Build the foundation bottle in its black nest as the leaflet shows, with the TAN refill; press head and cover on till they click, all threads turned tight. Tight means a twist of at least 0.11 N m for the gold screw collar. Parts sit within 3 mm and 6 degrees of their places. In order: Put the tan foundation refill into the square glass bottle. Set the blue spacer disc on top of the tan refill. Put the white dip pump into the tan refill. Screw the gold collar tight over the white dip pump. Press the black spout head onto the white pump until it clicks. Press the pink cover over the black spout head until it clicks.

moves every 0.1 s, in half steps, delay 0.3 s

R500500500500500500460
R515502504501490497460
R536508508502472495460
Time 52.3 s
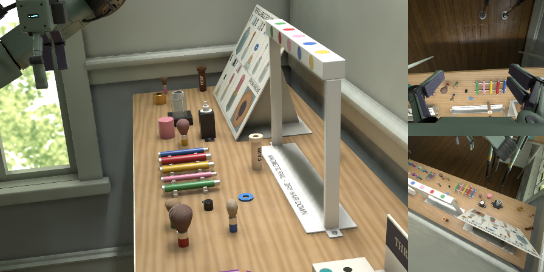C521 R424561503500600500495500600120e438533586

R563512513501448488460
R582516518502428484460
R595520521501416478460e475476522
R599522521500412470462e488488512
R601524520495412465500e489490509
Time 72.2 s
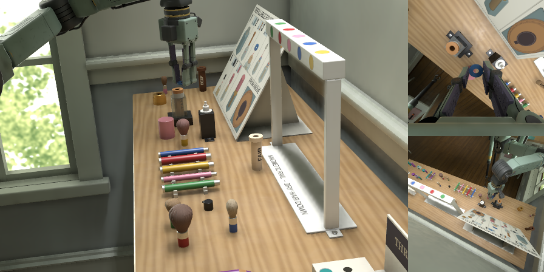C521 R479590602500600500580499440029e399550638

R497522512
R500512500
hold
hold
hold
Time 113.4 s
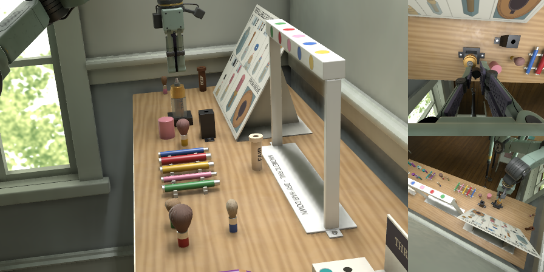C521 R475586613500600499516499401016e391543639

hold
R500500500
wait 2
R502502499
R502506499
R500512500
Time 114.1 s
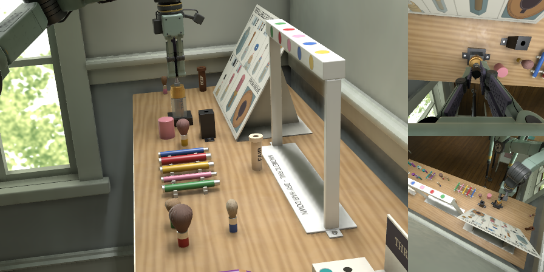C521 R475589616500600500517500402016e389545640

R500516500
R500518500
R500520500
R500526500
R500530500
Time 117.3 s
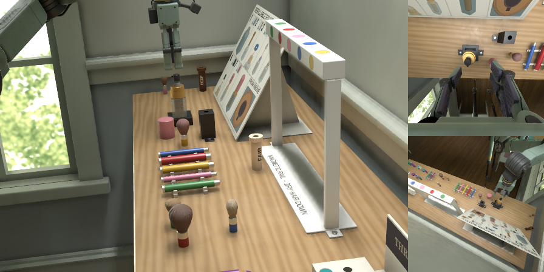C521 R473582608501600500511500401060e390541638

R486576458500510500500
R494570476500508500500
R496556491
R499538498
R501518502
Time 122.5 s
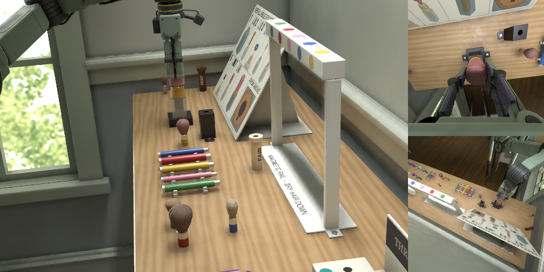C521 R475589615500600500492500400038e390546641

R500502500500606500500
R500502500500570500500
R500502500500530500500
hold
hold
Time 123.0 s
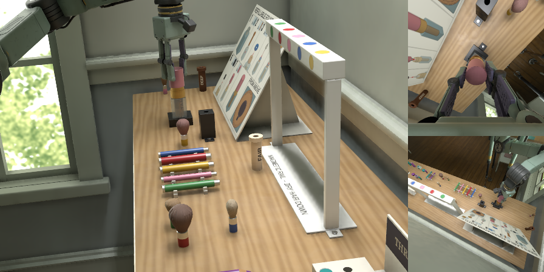C521 R475591615500600500421500439038e390549641

R500510500
R500518500
R500524500
R500522500
R500522500
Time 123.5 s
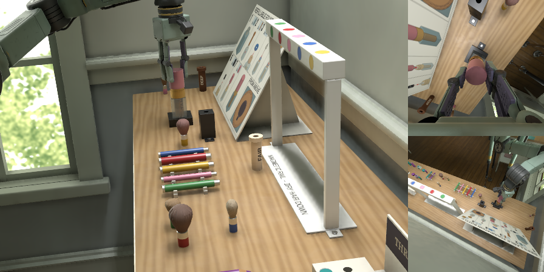C521 R475592615500600500417500444038e391550642

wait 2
R500512500
R500504500
R500496500
R500488500
hold
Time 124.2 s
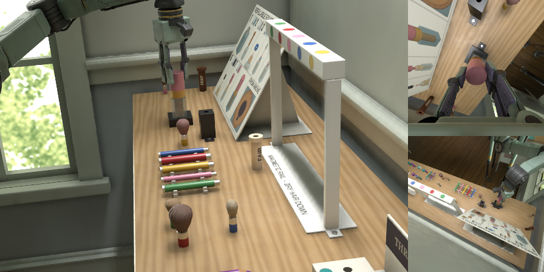C521 R475593615500600500417500444038e391551642

hold
R500498500
hold
hold
R500504500
R500508500500500500510
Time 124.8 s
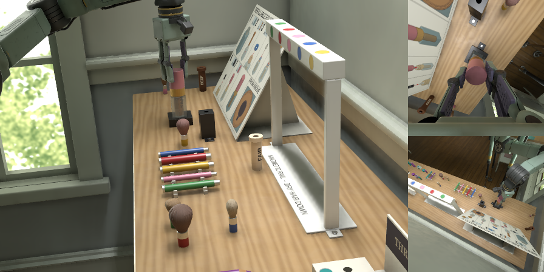C521 R475591615500600500417500444038e391550641

R500508500
hold
hold
R500496500500500500510
R500480500
R497460499
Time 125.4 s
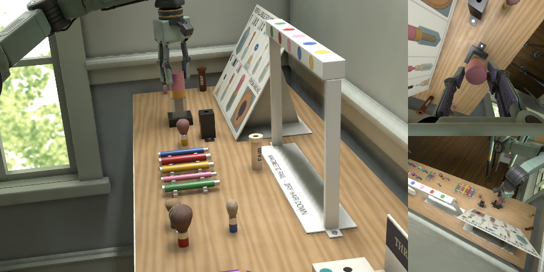C521 R475592615500600500417500444049e391551642

R488442499
R475434498
R453440497
R434456494
R424472492
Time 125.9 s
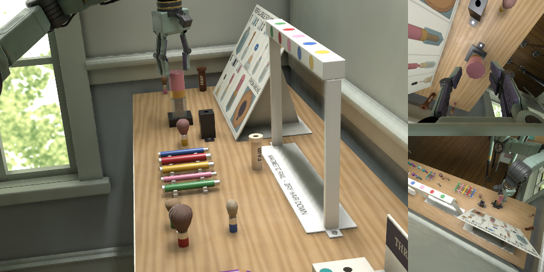C521 R474586615500600500417500444059e390547641

R426482491
R438490495
R456494495
R477498497
hold
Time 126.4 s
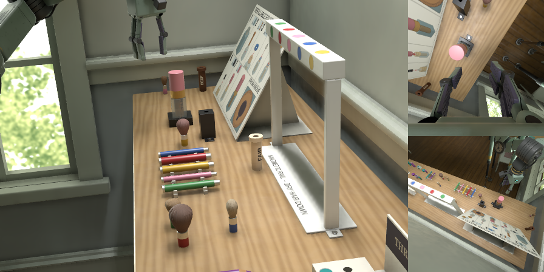C521 R458575613501600500417501443059e377543642

hold
hold
hold
hold
hold
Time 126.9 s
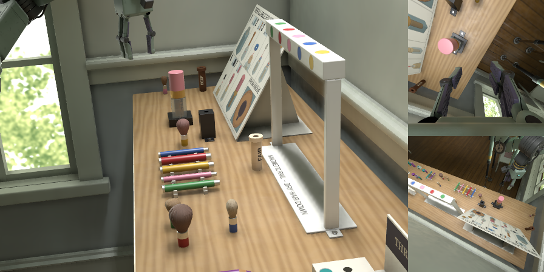C521 R452574613500600500417500443059e373543643

hold
hold
hold
hold
hold
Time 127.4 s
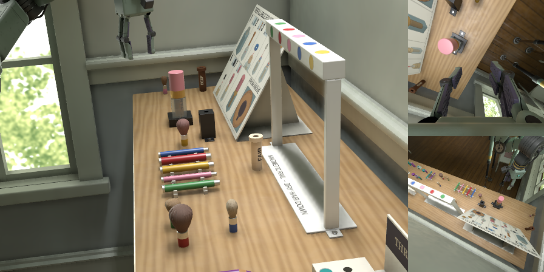C521 R452574613500600500417500444059e373543643

hold
hold
hold
hold
hold
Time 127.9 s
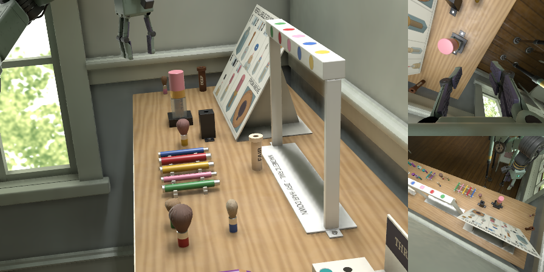C521 R452574613500600500417500444059e373543643

done
